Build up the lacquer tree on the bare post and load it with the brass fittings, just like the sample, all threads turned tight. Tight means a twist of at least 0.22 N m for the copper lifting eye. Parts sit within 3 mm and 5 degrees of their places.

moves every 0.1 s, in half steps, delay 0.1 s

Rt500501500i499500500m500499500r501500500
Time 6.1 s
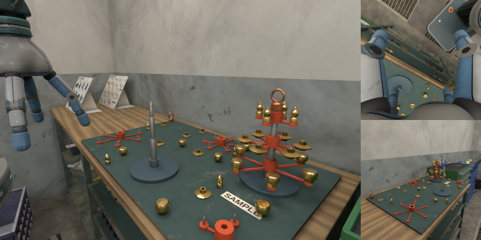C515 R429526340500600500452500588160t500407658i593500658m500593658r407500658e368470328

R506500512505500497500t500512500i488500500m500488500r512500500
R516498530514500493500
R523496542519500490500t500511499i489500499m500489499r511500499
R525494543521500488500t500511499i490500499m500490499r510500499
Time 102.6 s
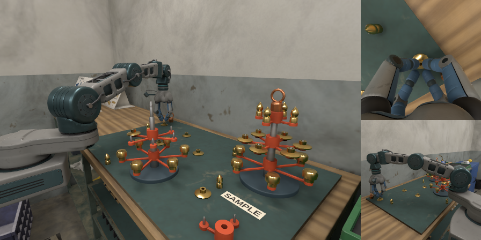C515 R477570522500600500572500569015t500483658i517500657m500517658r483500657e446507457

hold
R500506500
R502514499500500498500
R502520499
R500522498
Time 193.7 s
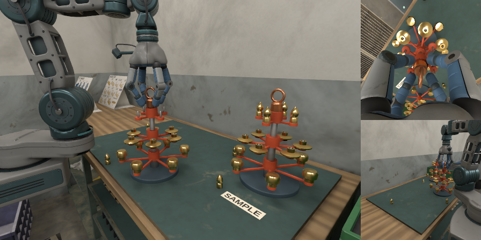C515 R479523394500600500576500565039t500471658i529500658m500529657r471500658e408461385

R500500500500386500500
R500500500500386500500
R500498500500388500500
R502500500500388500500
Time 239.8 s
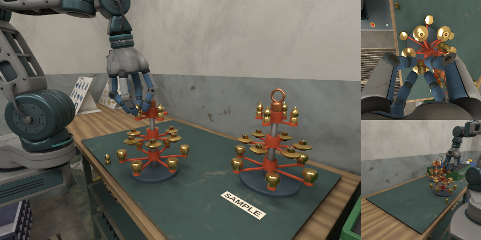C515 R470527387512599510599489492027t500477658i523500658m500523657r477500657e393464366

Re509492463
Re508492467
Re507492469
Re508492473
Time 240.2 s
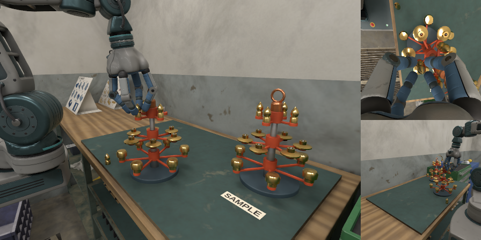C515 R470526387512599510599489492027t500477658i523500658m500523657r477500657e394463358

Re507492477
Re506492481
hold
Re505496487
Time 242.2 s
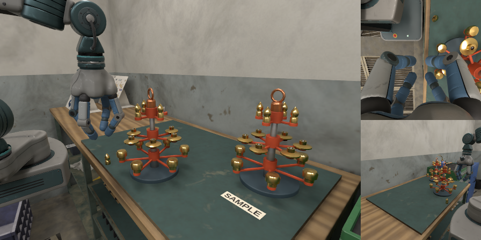C515 R446541375493599509599508492033t500474658i526500658m500526657r474500657e384460347

R485530538
R489520528498498500500
R490516524
R491516529499498498500
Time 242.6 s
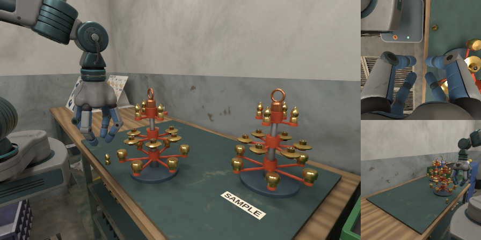C515 R442547382493600506599508493033t500474658i526500658m500526657r474500657e386460346

R490518535499498498500
R488520542499496498500
R486524550497496495500
R486526560496496493500
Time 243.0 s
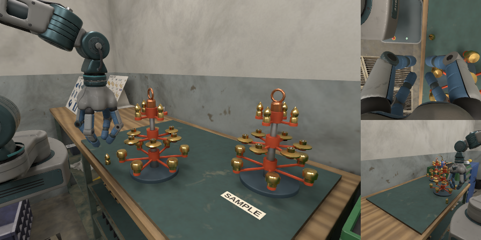C515 R440551390495600504600506495033t500474658i526500658m500526657r474500657e390460346

R485536564496494493500e542498524
R485548564496494493500
R487550546497496495500
R495542523
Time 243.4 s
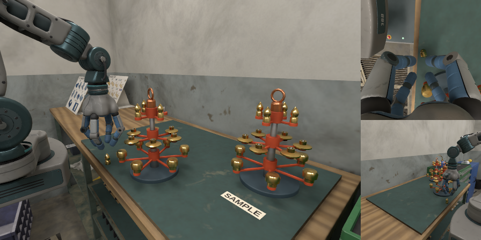C515 R437561404500600500600500499033t500474658i526500658m500526657r474500657e401460353

R499526506
hold
hold
R502508500
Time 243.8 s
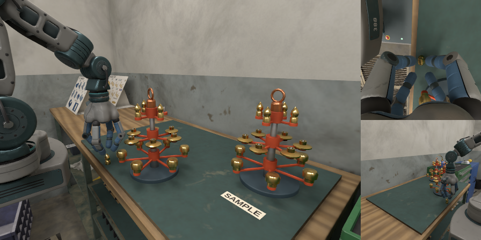C515 R437565405500600500600500499033t500474658i526500658m500526657r474500657e403460355

R502518500
R502530500
R500538500498502500500t500505500i494500500m500495500r505500500
R500536500
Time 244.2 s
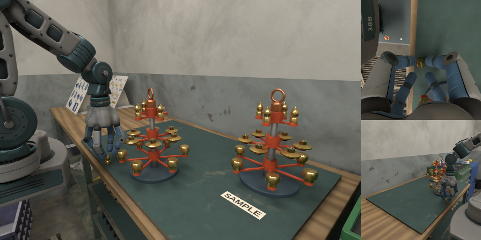C515 R437570405500600500600500498033t500474658i526500658m500526657r474500657e404460357

R500530500t500505500i494500500m500495500r505500500
R500522498t500505500i494500500m500495500r505500500
R500514500t500505500i494500500m500495500r505500500
Rt500506500i494500500m500495500r505500500
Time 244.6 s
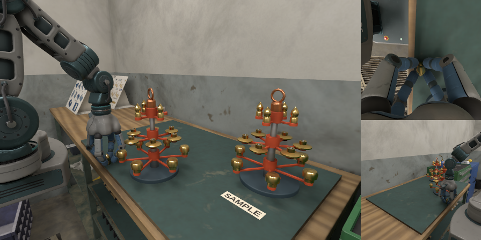C515 R437576405500600499600500498020t500481658i519500658m500520658r480500658e408461362

Rt500506500i494500500m500495500r505500500
Rt500501500i499500500m500495500r501500500
Rt500504498i493500497m500494497r506500497
Rt500507495i488500492m500489493r512500493
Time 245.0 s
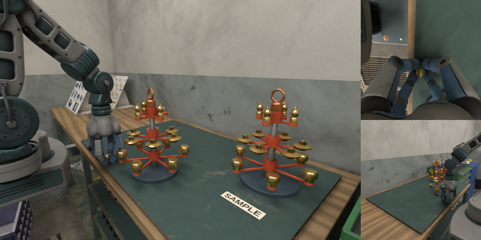C515 R437576405500600499600500498014t500484659i516500659m500517659r482500658e408461362

Rt500511494i483500490m500485491r516500491
hold
Rt500509495
R500496500i485500492
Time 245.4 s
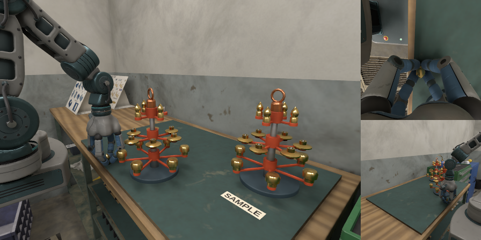C515 R437576405500600499600500498011t500485657i514500657m500516657r484500657e408461362

R501482502
R506464508500502498500
R519446523500504498500
R534436539
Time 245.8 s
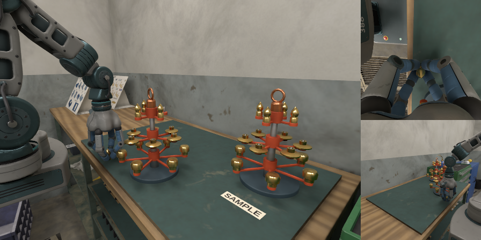C515 R439569407501600500600499496011t500485657i514500657m500516657r484500657e406460359

R547432554500500498500
R555434562501498496500
R563438566
R570444570500498498500
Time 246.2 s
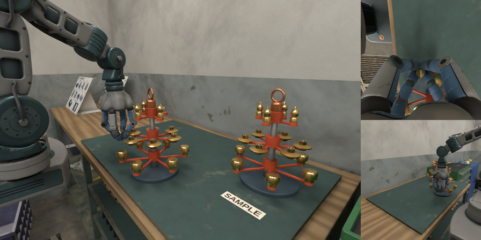C515 R448556418502600500600498497011t500485657i514500657m500516657r484500657e410460362

R575452568
R577458567
R580460562
R581460551500502498500
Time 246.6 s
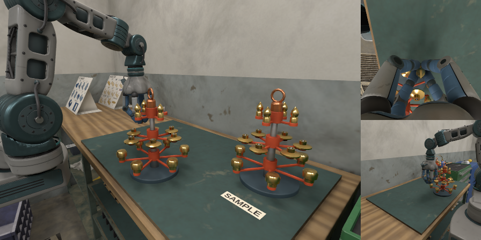C515 R465546433502600501600498498011t500485657i514500657m500516657r484500657e420462374

R577456524500504498500
R568452489500504500500e530516513
R557450449500506500500e513506487
R543452420500506500500e497496467
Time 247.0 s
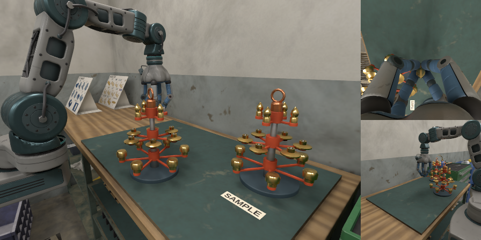C515 R480536435502600500600498495011t500485657i514500657m500516657r484500657e429465383

R530456406500506500500
R519460400500506502500
R514464403498508501500
R512470412498508501500
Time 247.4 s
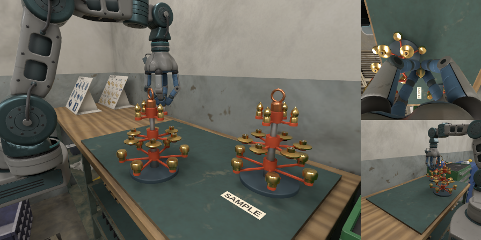C515 R487526412501600500599499489011t500485657i514500657m500516657r484500657e426463372

R509482434498506501500
R506492454500506502500
R503498478
R499500494498502500500
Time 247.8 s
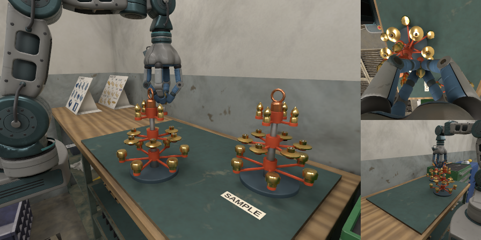C515 R488523402500600500599500485011t500485657i514500657m500516657r484500657e425463368

hold
hold
hold
hold
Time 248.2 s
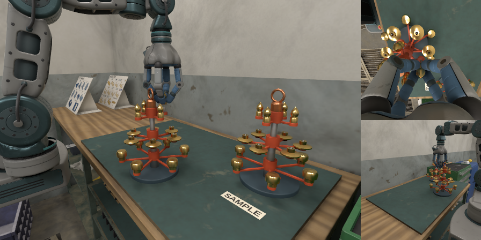C515 R488523401500600499599499485011t500485657i514500657m500516657r484500657e424462369

hold
hold
R500502502
hold
R500500500
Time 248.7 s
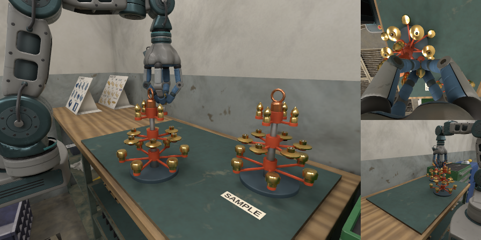C515 R488523402500600499599499485011t500485657i514500657m500516657r484500657e424462369

Rt500508496m500485492
hold
R500502500
R502506500502500500500
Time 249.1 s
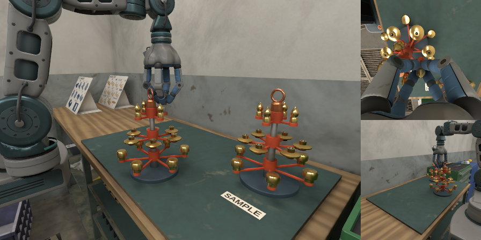C515 R488523402500600499599499485011t500485657i514500657m500516657r484500657e424462369

R502512499
R500518498
R500520502
R500518500
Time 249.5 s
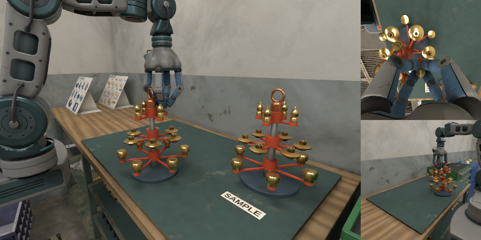C515 R488526401500600500599500485011t500485657i514500657m500516657r484500657e425463368

R500514498
R500508500
R500504500
hold
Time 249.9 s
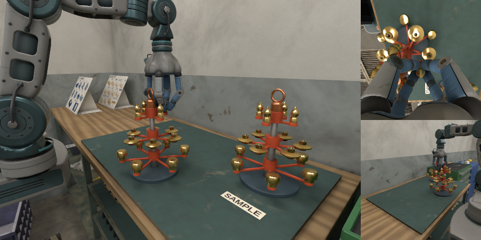C515 R489529401500600500599500485011t500485657i514500657m500516657r484500657e425463368

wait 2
Rt500504498i492500496m500492496r508500496
Rt500501500i499500500m500501500r499500500
Rt500498500i502500500m500502500r498500500
Rt500496500i504500500m500504500r496500500
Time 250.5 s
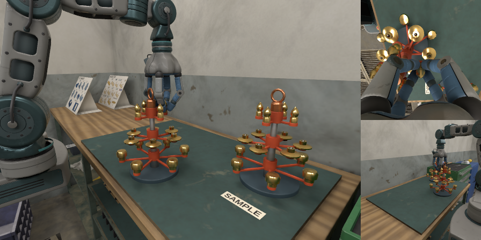C515 R488529401500600500599500485015t500484657i516500658m500518657r482500657e425463368

Rt500494500i508500500m500505500r495500500
Rt500494500i507500500m500505500r495500500
Rm500503500r497500500
Rt500499500r499500500
